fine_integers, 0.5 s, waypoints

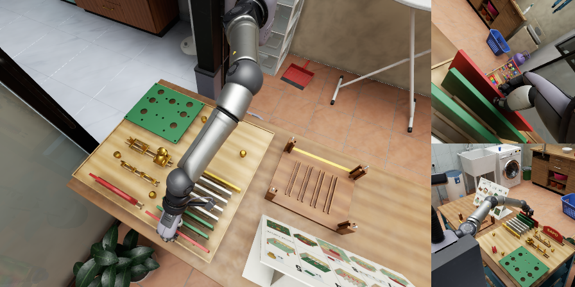R 155 -778 69, 0 0 -100, -4 -100 0, 3, tips 13 32 105, 20 47 105, 5 47 105, -9 34 53. Base. Camera 311 -789 748, -24 42 -88, 89 46 -3
15470,-77837,6906,-31400,645,-26,291,1281,3179,10450,1990,4732,10521,511,4729,10529,-874,3383,5265,0,0,0

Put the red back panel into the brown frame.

15492,-77777,12831,-31404,647,-27,0,1486,5011,9709,1790,3832,10221,441,3832,10073,-874,3388,4938,3,-12,3
